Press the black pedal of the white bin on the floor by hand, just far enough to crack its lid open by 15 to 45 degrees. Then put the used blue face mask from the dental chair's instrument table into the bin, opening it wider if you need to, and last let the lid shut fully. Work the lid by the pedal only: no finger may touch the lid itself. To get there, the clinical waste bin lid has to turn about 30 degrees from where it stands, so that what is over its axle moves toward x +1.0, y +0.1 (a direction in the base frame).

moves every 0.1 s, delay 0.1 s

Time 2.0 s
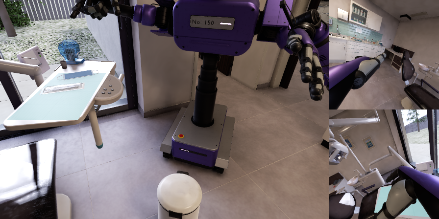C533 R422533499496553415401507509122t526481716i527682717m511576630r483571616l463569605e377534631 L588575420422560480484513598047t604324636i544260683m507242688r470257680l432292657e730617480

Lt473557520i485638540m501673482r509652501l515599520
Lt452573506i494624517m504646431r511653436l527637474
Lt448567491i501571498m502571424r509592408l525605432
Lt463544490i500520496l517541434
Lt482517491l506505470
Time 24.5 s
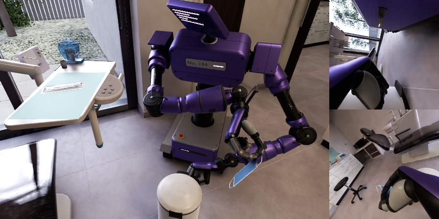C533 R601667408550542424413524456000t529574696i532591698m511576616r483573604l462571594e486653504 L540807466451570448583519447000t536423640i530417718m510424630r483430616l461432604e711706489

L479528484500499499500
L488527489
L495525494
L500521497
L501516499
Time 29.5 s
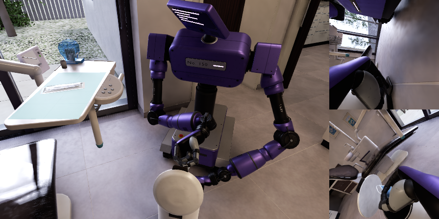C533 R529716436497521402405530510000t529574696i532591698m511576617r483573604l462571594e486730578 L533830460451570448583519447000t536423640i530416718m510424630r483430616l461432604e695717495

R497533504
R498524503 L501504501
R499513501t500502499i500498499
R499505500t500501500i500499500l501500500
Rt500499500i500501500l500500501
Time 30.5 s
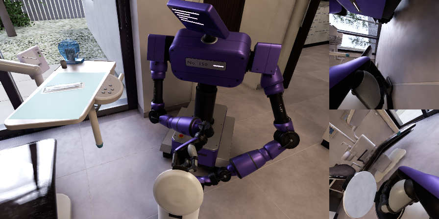C533 R527730437496521402405530510000t529567696i531597698m512576618r483572605l462571595e488734588 L533830460451570448583519447000t536423640i530416718m510424630r483430616l461432604e695716495

Rt500482500i498517500m499502506r500499508l500500505 Li500501500
Rm500500504r500500504 Li500499500
Rt500497500m500500504r500500503l500499502 Li499497501
Rm500500503l501499502 Li500499500
Rm500500503r499500502 Li499497501
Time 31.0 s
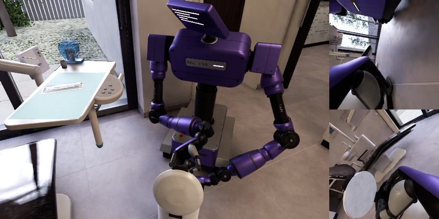C533 R527730437496521402405530510024t528547696i529617698m511577626r483571614l462570601e488734588 L533830460451570448583519447000t536423640i530415718m510424630r483430616l461432604e695716495

Rm500499503l501499502
Li499496501
Rm500499502l501499502 Li500497501
hold
Rl501499501 Li499496501
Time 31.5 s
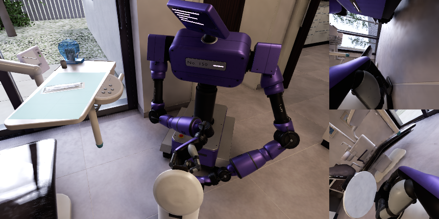C533 R527730437496521402405530510023t528547696i529617698m511576630r482571616l463569604e488734588 L534830460451570448583519447000t536423640i530415718m510424630r483430616l461432604e695716495

Li500499500
hold
R503495501e500499495 Li500498500
R507490503e503498493 Li500499500
R514481505e511498492 Li500501500
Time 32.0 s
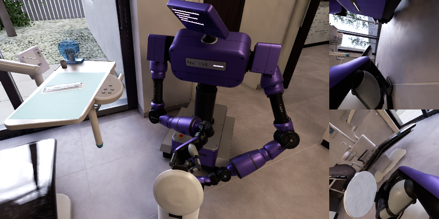C533 R528729437496521402405530510023t528547696i529617698m511576630r482571616l463568604e488734587 L533830460451570448583519447000t536423640i530414718m510424630r483430616l461432604e695717495

R522473507t500498500i499502500e513495484 Li502511496
R531471509t499495507i497510514e507489467 Li502514495
R537472510t498483520i498513520e501482453 Li502509497
R540475511t497475521i499513516e506481453 Li502509497
R542476512t498484513i500507507e520486468 Li502511495
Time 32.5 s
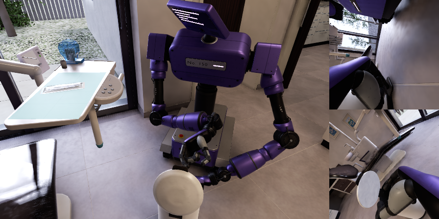C533 R543716442496520402405530510040t527536710i526630715m511576630r482571616l463568604e490729575 L533830460451570448583519447000t536423640i531420716m510424630r483430616l461432604e695717495

R542478512t500494503i500506503e530492483 Li502514494
R539479512t500498500e533494491
R531484509t502501499e525495495 L504504500
R521489506t500501500 L504502500
R510494503 L503498500i501506497
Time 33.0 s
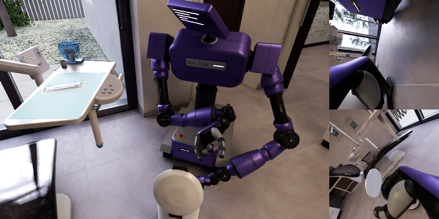C533 R562706447495521402405530511056t527525718i527637720m511576630r482571616l463568604e504724565 L533830460451570448583519447000t536423640i532428713m510424630r483430616l461432604e695717495

R504498501 L502493500i501504498
L501488500
L501485501i500499500
L504484502i500499501
L508481504i499498501
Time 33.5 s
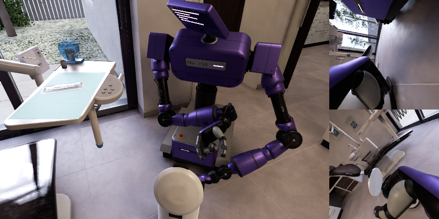C533 R563705447496521402405530510054t526526718i527637720m511576630r482571616l463568604e506724564 L534825461452571448583518448000t536423641i533431711m510423630r483430616l461432604e698714493

L518476507i498494503
L528472511i498491504
L535470513i498489504
L536469514i499492503
L536469514
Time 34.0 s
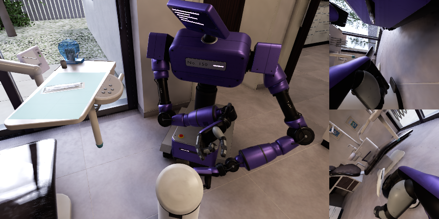C533 R563705447496520402405530510054t526526718i527637720m511576630r482571616l463568604e506724565 L547811465452571448583518448000t536423640i531419717m510423630r483430616l461432604e713706492

L534471514
L526478510
L517486507
L508493503
hold
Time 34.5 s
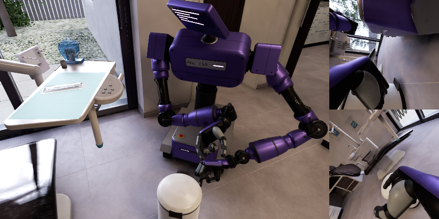C533 R563705447496521402405530510054t526526718i527637720m511576630r482571616l463568604e506724565 L561798470452571448583518447000t536423640i530416718m510423630r483430616l461432604e731696495

hold
hold
hold
hold
hold
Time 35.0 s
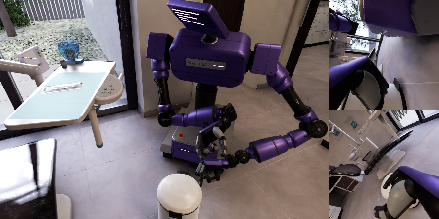C533 R563705447496521402405530510054t526526718i527637720m511576630r482571616l463568604e506724565 L561799470452571448583518447000t536423640i530416718m510423630r483430616l461432604e731696495

hold
hold
hold
hold
hold
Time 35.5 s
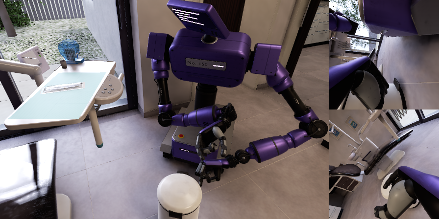C533 R563705447496521402405530510054t526526718i527637720m511576630r482571616l463568604e506724565 L561799470452571448583518447000t536423640i530416718m510423630r483430616l461432604e731696495

hold
hold
hold
hold
hold
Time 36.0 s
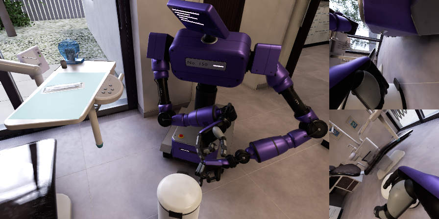C533 R563705447496521402405530510054t526526718i527637720m511576630r482571616l463568604e506724565 L561799470452571448583518447000t536423640i530416718m510423630r483430616l461432604e731696495

done
